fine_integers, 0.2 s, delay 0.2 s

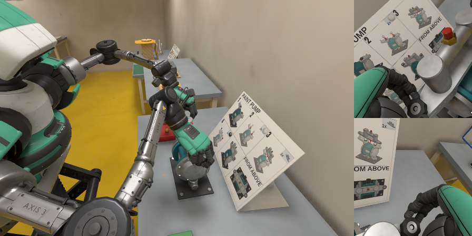R 546 -121 968, 11 8 -99, 63 -78 0, 22, tips 6 29 122, 25 65 125, 5 68 125, -10 40 61, -21 40 56. L 548 111 969, -7 -10 -99, -89 45 2, 24, tips 22 -29 124, 23 -68 125, 5 -66 124, -10 -40 61, -21 -39 55. Base. Camera 403 -516 1386, 15 83 -54, 98 -19 -2
54597,-12149,96796,-29127,-10334,-1978,2226,580,2942,12250,2502,6525,12511,489,6811,12525,-951,4043,6136,-2068,3972,5577,54799,11085,96870,15836,-25845,746,2357,2222,-2852,12368,2253,-6834,12477,539,-6585,12416,-951,-4042,6092,-2059,-3917,5547,0,0,0

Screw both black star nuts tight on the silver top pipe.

54466,-12272,96955,-29751,-8658,-2016,638,2474,6765,10340,2068,4373,11708,503,4372,11453,-951,4043,5843,-2074,3998,5291,54552,10883,96813,13920,-26854,729,839,1588,-6743,10475,2047,-4665,11787,533,-4792,11666,-949,-4088,5764,-2087,-4006,5225,-1,-6,-3
